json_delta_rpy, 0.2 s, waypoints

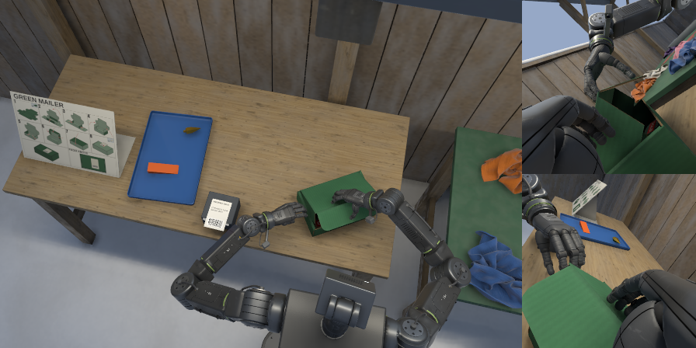R 548 2 961, -20 28 -94, 52 84 14, 71, tips 13 -2 104, 17 81 105, 3 81 105, -11 81 102, -24 82 89. L 504 151 909, 36 -51 -79, -40 68 -62, 44, tips 13 -11 104, 18 -68 106, 3 -68 105, -11 -68 103, -23 -70 92. Base. Camera -125 116 2594, 42 11 -90, 20 -98 -2

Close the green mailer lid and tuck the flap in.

{"right": {"position": {"x": 0.4, "y": -0.3, "z": -0.4}, "rotation": {"roll": -0.1, "pitch": -0.1, "yaw": 0.0}, "thumb": {"thumb_x": -0.3, "thumb_y": 0.4, "thumb_z": 0.5}, "index": {"index_x": 0.2, "index_y": -0.5, "index_z": 0.1}, "middle": {"middle_x": 0.1, "middle_y": -0.5, "middle_z": -0.1}, "ring": {"ring_x": -0.7, "ring_y": -0.5, "ring_z": 0.6}, "little": {"little_x": 0.6, "little_y": 0.5, "little_z": -0.6}}, "left": {"position": {"x": -0.4, "y": -13.9, "z": -28.0}, "rotation": {"roll": 0.5, "pitch": 0.2, "yaw": 0.5}, "thumb": {"thumb_x": 0.0, "thumb_y": 0.4, "thumb_z": 0.0}, "index": {"index_x": 0.0, "index_y": 0.1, "index_z": 0.0}, "middle": {"middle_x": 0.0, "middle_y": -0.1, "middle_z": 0.0}, "ring": {"ring_x": 0.0, "ring_y": -0.2, "ring_z": 0.0}, "little": {"little_x": 0.3, "little_y": 0.1, "little_z": -0.3}}, "base": {"forward": 0.1, "left": 0.0, "turn_left": 0.0}}
